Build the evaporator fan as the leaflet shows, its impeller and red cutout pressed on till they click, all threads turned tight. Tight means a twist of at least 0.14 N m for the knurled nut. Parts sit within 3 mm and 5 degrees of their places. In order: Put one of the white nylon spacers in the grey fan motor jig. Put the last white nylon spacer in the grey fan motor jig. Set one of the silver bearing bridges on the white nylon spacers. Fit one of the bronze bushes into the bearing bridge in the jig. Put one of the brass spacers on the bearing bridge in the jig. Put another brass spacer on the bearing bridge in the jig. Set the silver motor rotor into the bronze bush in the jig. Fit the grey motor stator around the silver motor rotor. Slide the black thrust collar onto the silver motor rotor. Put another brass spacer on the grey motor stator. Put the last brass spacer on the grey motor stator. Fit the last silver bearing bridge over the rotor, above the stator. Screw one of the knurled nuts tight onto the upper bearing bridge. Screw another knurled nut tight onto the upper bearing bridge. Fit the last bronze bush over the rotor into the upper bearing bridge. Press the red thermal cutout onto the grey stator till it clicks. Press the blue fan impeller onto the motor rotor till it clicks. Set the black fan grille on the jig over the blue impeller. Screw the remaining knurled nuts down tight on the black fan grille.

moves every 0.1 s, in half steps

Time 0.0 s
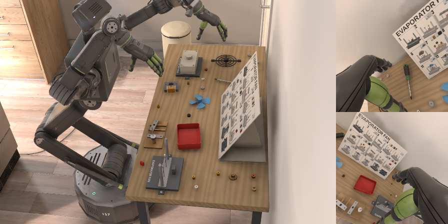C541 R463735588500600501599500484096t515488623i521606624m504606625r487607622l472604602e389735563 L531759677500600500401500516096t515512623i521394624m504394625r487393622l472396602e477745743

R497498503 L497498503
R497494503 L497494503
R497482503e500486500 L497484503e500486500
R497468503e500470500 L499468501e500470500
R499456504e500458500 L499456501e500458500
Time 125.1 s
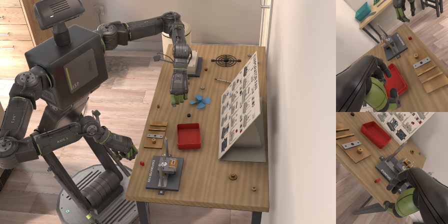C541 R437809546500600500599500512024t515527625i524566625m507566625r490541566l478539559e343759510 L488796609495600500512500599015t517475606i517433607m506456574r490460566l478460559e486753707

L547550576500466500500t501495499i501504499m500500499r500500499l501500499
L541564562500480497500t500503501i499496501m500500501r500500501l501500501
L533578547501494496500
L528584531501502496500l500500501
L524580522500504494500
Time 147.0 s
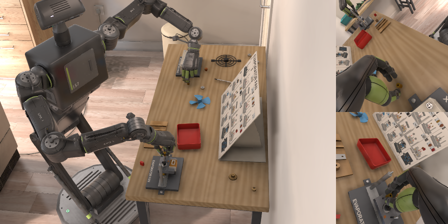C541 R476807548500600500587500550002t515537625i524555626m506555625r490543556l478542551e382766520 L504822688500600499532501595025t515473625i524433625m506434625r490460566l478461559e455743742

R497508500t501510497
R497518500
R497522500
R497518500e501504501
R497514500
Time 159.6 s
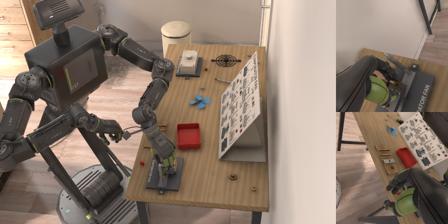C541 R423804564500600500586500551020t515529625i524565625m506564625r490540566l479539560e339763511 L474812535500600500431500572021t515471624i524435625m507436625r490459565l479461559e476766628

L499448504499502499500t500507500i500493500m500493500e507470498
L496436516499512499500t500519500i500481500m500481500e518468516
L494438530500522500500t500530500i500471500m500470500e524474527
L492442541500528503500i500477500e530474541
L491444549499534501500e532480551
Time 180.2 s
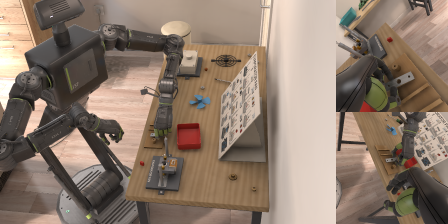C541 R423804564500600500586500551020t515529625i524565625m506564625r490540566l479539560e339763511 L471826591499600500524500597008t518472606i519441608m506456564r490459557l479459551e487773689

L499482501
L500486500r500498499l500499500
hold
hold
hold
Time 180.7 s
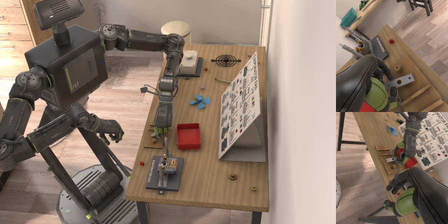C541 R423804564500600500586500551020t515529625i524565625m506564625r490540566l479539560e339763511 L471824591500600500524500597008t518472606i519441608m506455562r490457556l478458551e488773689

L497498506500510500500
L495496509500518500500
L495496512500526500500
L492496514500532500500
L492496517500534500500
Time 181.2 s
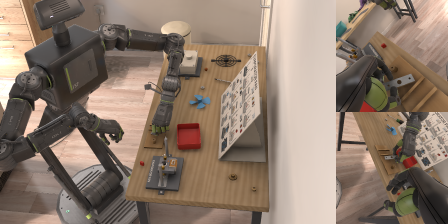C541 R423804564500600500586500551020t515529625i524565625m506564625r490540566l479539560e339763511 L469823593500600500544500590008t518472606i519441608m506455562r490457556l478458551e488772689

L494494516500536500500
L494494516500536500500
L494496516500536500500
L494496516500536500500
L494496516500536500500
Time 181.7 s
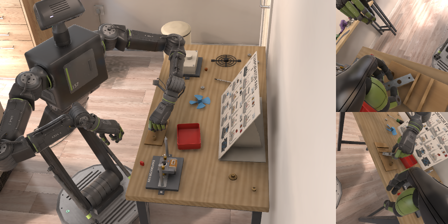C541 R423804564500600500586500551020t515529625i524565625m506564625r490540566l479539560e339763511 L468823597499600500571500570008t518472606i519441608m506455562r490457556l478458551e488772688

L491496516500536500500
L492496517500536500500
L494496516500536500500e505494483
L494496516500534500500t498498498
L492496514500532500500
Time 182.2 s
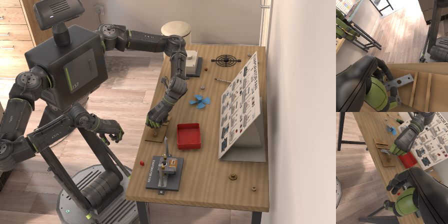C541 R423804564500600500586500551020t515529625i524565625m506564625r490540566l479539560e339763511 L466822601499600500590501543009t518472606i519441608m506455562r490457556l478458551e489771684

L493496513500530500500
L496498510501524499500
L498498509501516499500
hold
hold
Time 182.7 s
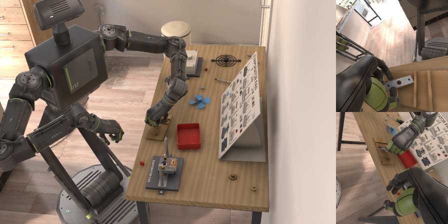C541 R423804564500600500586500551020t515529625i524565625m506564625r490540566l479539560e339763511 L466822603500600500596500529009t517472606i519441608m506455562r490457556l478458551e489771681

hold
L499510501
L499522501
L497524503
L499516501
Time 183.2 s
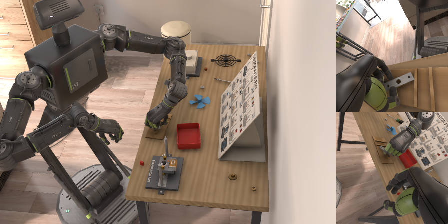C541 R423804564500600500586500551020t515529625i524565625m506564625r490540566l479539560e339763511 L466826603500600500596500529009t517472606i519441608m506455562r490457556l478458551e489773681

L499510501
L499510501
hold
hold
hold
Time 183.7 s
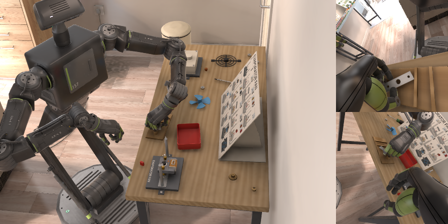C541 R423804564500600500586500551020t515529625i524565625m506564625r490540566l479539560e339763511 L466827603500600500596500529009t516472607i519441607m506455562r490457556l478458551e489774681

L499502504
L497500503
hold
hold
Lt500498499i500503499
Lt500501500i500501500
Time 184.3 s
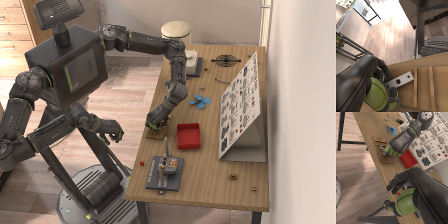C541 R423804564500600500586500551020t515529625i524565625m506564625r490540566l479539560e339763511 L466827603500600500596500529009t516472607i519441607m506455562r490457556l478458551e489774681

Lt500502500i500498500
Lt500505501i500495500
Lt500506500i499489500m500501503r500501502l500501501
Lt500502499m500501507r500503503l501502505
Li499494500m500502507r500501505l500501503
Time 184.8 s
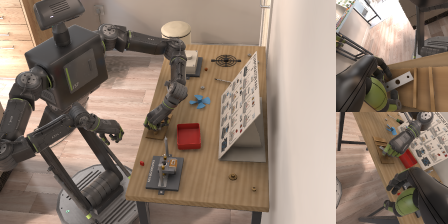C541 R423804564500600500586500551020t515529625i524565625m506564625r490540566l479539560e339763511 L466827603500600500596500529018t516478607i518434608m506456564r490458557l478459552e489774681

Li499498500m500501507r500501503l501501505
Lm500500505r500500502l501501504
Lm500499504r500500502
Lt501500500r500500502l500501502
Lr500500502l500500502
Lr500500502
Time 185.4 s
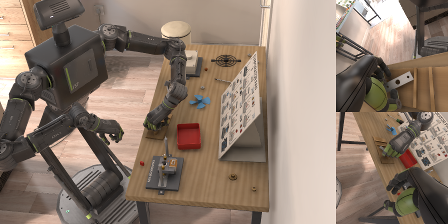C541 R423804564500600500586500551020t515529625i524565625m506564625r490540566l479539560e339763511 L466827603500600500596500529018t517477606i517430608m506456574r490459563l479461559e489774681

L500488503r500500502
L500468503r500500502
L499454501
L497454500
L500468500
